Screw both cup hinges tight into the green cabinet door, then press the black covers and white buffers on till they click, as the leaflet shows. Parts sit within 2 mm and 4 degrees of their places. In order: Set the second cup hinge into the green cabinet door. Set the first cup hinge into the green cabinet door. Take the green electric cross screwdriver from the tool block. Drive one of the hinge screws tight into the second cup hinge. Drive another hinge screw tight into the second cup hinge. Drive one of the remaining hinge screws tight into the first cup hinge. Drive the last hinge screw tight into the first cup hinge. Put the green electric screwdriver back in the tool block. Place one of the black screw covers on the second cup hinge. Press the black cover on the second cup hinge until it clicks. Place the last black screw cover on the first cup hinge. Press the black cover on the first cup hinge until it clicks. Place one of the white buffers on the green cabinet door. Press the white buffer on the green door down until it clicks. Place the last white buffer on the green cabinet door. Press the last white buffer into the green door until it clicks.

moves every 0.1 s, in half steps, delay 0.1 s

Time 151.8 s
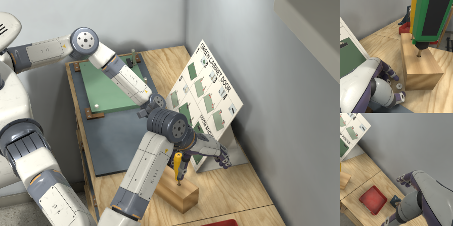C537 R521741512500600500586500551096t515488623i521606624m504606625r487607622l472604602e463741444 L496824598475582448413505549016t517476625i516432625m506457574r490460566l479461559e428735655

Lt498495500i499505500
Lt498494500i500505500
Lt498494499i501506500
Lt498493499i501506500
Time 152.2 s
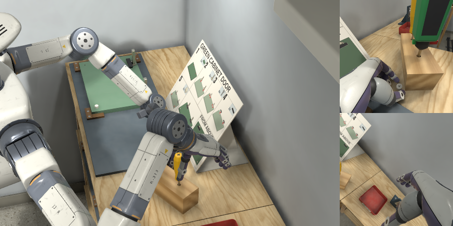C537 R521742512500600500586500551096t515488623i521606624m504606625r487607622l472604602e463741443 L496824598475582448413505549007t517470625i516439626m506457574r490460566l479461559e428735655

Lt498494499i501506500
Lt498499500i500503500
L498498498t498496499i500505498
L498488498t499491497i501509496m501500497r500500497l500499498
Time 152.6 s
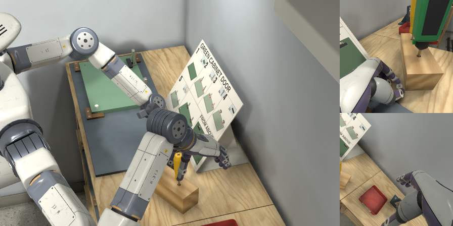C537 R521742512500600500586500551096t515488623i521606624m504606625r487607622l472604602e463741443 L496824598475582448413505549004t517468625i516441626m506457574r490460566l479461559e428735655

L498476500t499492497i501507497l501500497e492484511
L500466500t501495499i501503499m500500497r500500497e488480516
L500456500m500500497r500500497l500500498e487478518
L500444500t501496499m500500497
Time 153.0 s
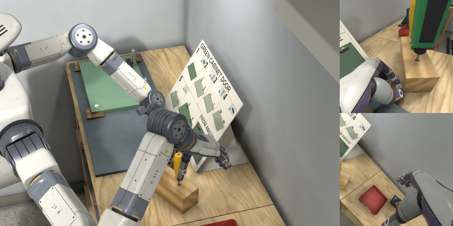C537 R521742512500600500586500551096t515488623i521606624m504606625r487607622l472604602e463741443 L495819598475582448413505549004t516468624i516442625m506457571r490460563l479461556e427733657

L502442502r500499498l500499499
L505448503
L501464518502500500500
L495480545
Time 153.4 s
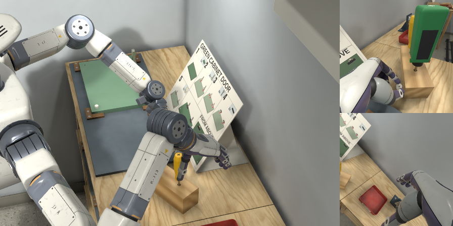C537 R521742512500600500586500551096t515488623i521606624m504606625r487607622l472604602e463741443 L496809599475582448413505549004t516468624i516442625m507457568r490459561l479460555e425725659

L475494569510498496500
L448504579519494491500
L431508574528492485500
L429508560534492484500
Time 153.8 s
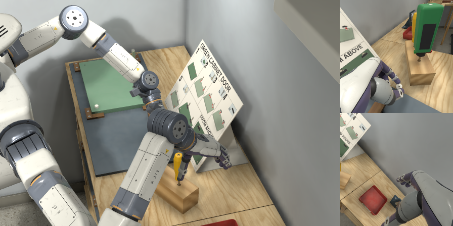C537 R521742512500600500586500551096t515488623i521606624m504606625r487607622l472604602e463741443 L490809611480587455412504547004t516468624i516442625m507457568r490459561l479460555e420720665

L438508543538494484500t501494499i500505499l500499499
L450508530538494484500t501494498i500506498m500499498r500499499
L461508523534494484500t501493498r500499498l500499498
L474506514525494490500t501492498i501508498m500500497r500499497
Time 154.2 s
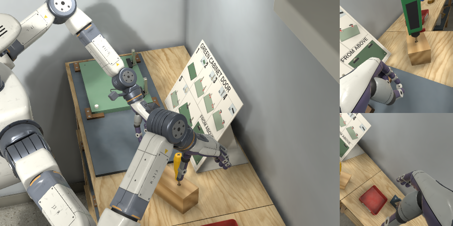C537 R521742512500600500586500551096t515488623i521606624m504606625r487607622l472604602e463741443 L478811621494597478410504543004t517468624i516442625m507456567r490458560l478459554e410707670

L485502508517496493500i501508498m500500497l500499498
L489502506513498494500t501493498i501506498r500499498
L489504506513498496500t500496499i500504499m500500499e496494503
L487506506513498496500i501503499m500500502r500500501l501501501e493502509
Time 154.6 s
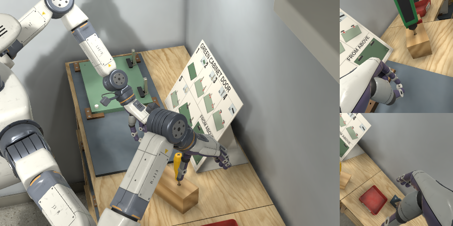C537 R521742512500600500586500551096t515488623i521606624m504606625r487607622l472604602e463741443 L476811623498599487409504542004t517468624i516442626m507456564r490457557l478458552e409704669

L481508509521496494500r500501502l501501502
L472512513531494489500m500500503
L470510513536492486500e480522526
L469510511538492486500e482540529
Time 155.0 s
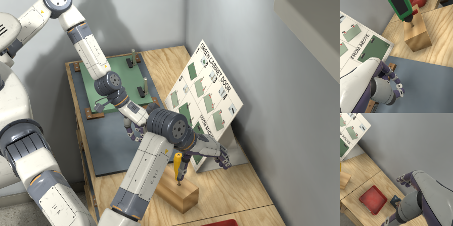C537 R521742512500600500586500551096t515488623i521606624m504606625r487607622l472604602e463741443 L472813625504600503408503539004t517468624i516441626m507456567r490458559l479459554e407704671

L471510511538492486500e488550526
L473512510540492485500e496560523
L475514508540492487500e505566515
L477514508540492487500i500505498r500500501e510574509
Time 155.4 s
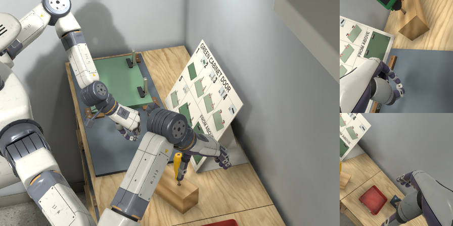C537 R521741512500600500586500551096t515488623i521606624m504606625r487607622l472604602e463741443 L467815628513595528406502535004t517468624i516442626m507456567r490458559l479459554e405713677

L479514507540492487500t500495499i500506498e513578504
L481514507540492487500t500494498i500507497m500500499r500500499e516584497
Re500498500 L483516507540492487500t500493498i501507498m500500498l500500499e519584491
L483518505541494489500t500492498i501508498m500500497r500499497l500499498e520586485
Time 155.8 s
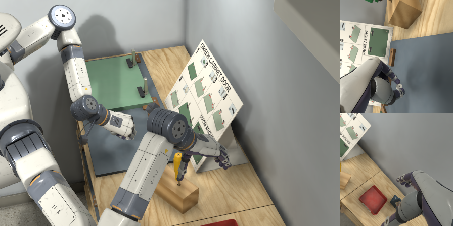C537 R521742512500600500586500551096t515488623i521606624m504606625r487607622l472604602e463741443 L463817631518583553405501530004t517468624i516442625m507456567r490458559l479459554e407728678

L485520505541494489500i501507498m500500497e519590479
L488520502537494492500t500491498l500499498e524574472
L492520501529494493500i501508497m500499498r499499499
L498516500519496495500t500493498i501506498
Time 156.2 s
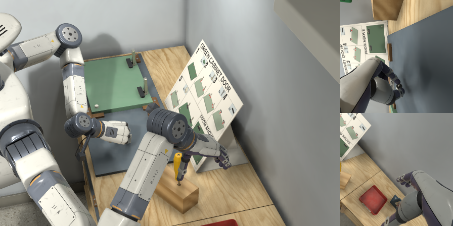C537 R521741512500600500586500551096t515488623i521606624m504606625r487607622l472604602e463741443 L461820632520565574403500526004t517467624i516442625m507455564r490457557l478458551e412745673

L498514498512498496500t500496499i500504499m500500501r500500501l500501501
L500508498506500499500m500501503r500501502l501501502
Ll501501503
Lm499501503r500501502
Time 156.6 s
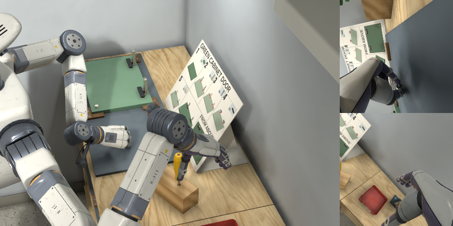C537 R521742512500600500586500551096t515488623i521606624m504606625r487607622l472604602e463741443 L460822632520560577403500525004t517468624i516442626m507456565r490458558l478459553e413748671

hold
Lt500497499i500503499m500500501
Lt500499500i500501500m501500499r500500499
L500502502t500501500i500499500l500500499
Lt500504500i499497500m500500499
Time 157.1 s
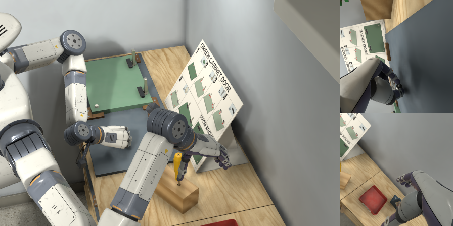C537 R521742512500600500586500551096t515488623i521606624m504606625r487607622l472604602e463741443 L460822632520560577403500525004t517468624i516441626m507456567r490458560l479459554e414748671

Lt500506500i499494500
L500502500t499511500i499489499m499500502r500500502l500500502
Lt499511500i500491500m499499504r500500504
Lt499509500i500495500m500500504l501502503
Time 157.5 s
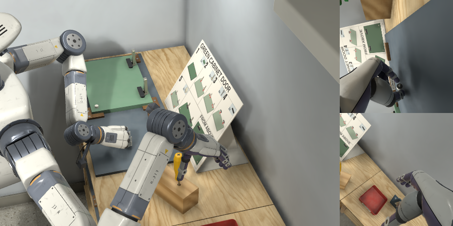C537 R521742512500600500586500551096t515488623i521606624m504606625r487607622l472604602e463741443 L461822632520560577403500525012t516473624i515435626m507456566r490458559l478459554e414748671

Lt500504500m500499504r500500503l501502503
Lt500499500i500499500m500500502r500500502l501501503
L500492500494500501500t500501500i500495500m500500502r500500502
L500482502484500503500m500500502l500500502
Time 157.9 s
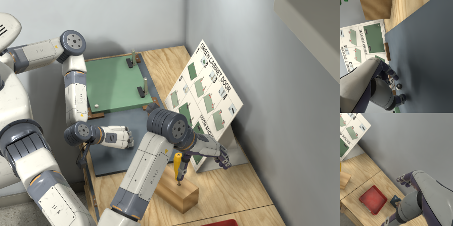C537 R521742512500600500586500551096t515488623i521606624m504606625r487607622l472604602e463741443 L461822632520560577403500525023t515481624i515430626m506456571r490459563l479461558e414748671

L501478506469500507500t500501500r500501501
L501480508454500514500m500500502r500501501l500500501
L502482510440500516500e417452564
L502482512432500517500r500501501
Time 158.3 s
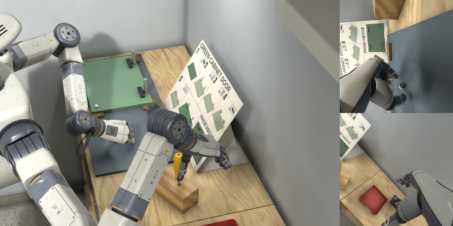C537 R521742512500600500586500551096t515488623i521606624m504606625r487607622l472604602e463741443 L460819632517574565403500525026t515481624i515425626m506456573r490459565l479461559e407743677

L502484512428500518500
L502486512428500518500
L502486512430500517500
L502486514428500518500
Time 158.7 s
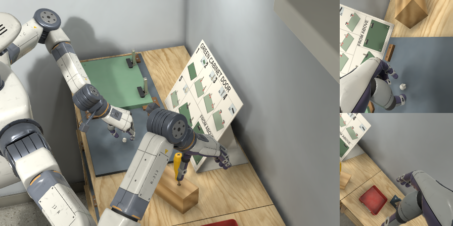C537 R521742512500600500586500551096t515488623i521606624m504606625r487607622l472604602e463741443 L460817633506596527403499525026t515481624i515425626m506456574r490460566l479461560e389735688

L502490512436500517500e469446509
L504492512449500512500e496440499
L503494508463500510500e507452495
L503496508469498509500e502482498
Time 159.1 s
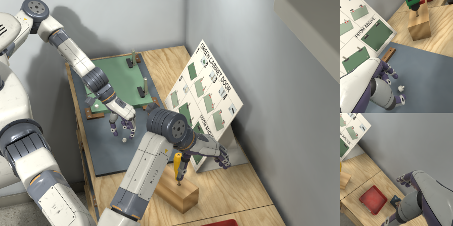C537 R521741512500600500586500551096t515488623i521606624m504606625r487607622l472604602e463741443 L460815633495598483403500526026t515481624i515425626m506456574r490460566l479461560e382725690

L503498508467498509500e477528510
L502498510457498511500e454586516
L500498510449500512500
L498498511447502513500
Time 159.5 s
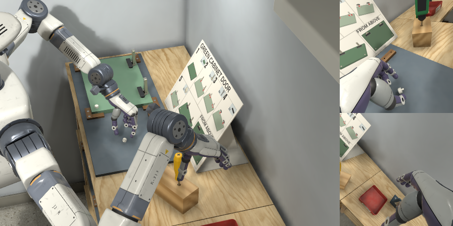C537 R521742512500600500586500551096t515488623i521606624m504606625r487607622l472604602e463741444 L461814634490593464403499525026t515481624i515425626m506456574r490460566l479461560e379730692

L499494508451502510500
L501498504461500508500
L502502502471500507500
L502502500485500505500
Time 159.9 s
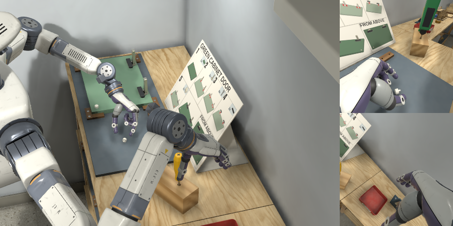C537 R521742512500600500586500551096t515488623i521606624m504606625r487607622l472604602e463741444 L460813635483576437403500525026t515481624i515425626m506456574r490460566l479461560e372747692

L500502500
L500500500498500500500
hold
hold
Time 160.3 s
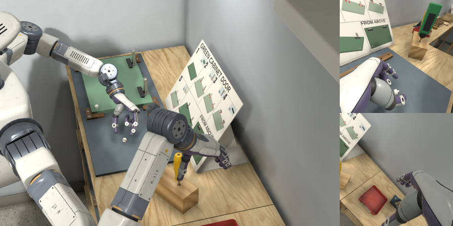C537 R521742512500600500586500551096t515488623i521606624m504606625r487607622l472604602e463741444 L461813635482571432403500526026t515481624i515425626m506456574r490460566l479461560e372750691

L499520504499494496500t500495500i500507500
L499538506499488492500
L499548506499490492500t500495500i500507499
L500540502t500496500i500507499
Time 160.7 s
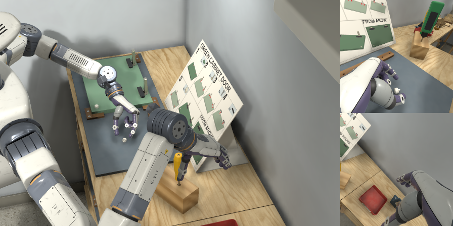C537 R521742512500600500586500551096t515488623i521606624m504606625r487607622l472604602e463741444 L461818635487571430402503521019t515477624i515430626m506456574r490460566l479461560e370755690

L500526500t500496500i500506500
Lt500496500
Lt499496500i500504500
Lt498495500i500506500
